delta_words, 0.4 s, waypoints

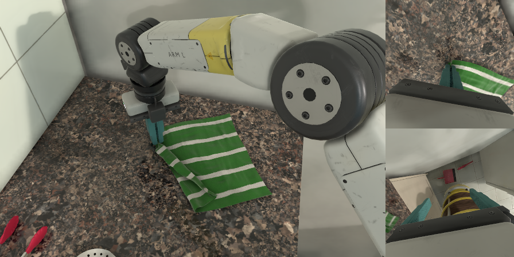R 574 414 352, 0 100 0, 93 0 -37, 110. L -81 613 501, 2 100 0, 92 -2 40, 4. Camera 1537, 1 76 65, 100 -1 0

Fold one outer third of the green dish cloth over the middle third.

R right 0 tipaway 0 L right 7 up 18 away 2 tipaway 1 cw 2 tipleft 7 open 2
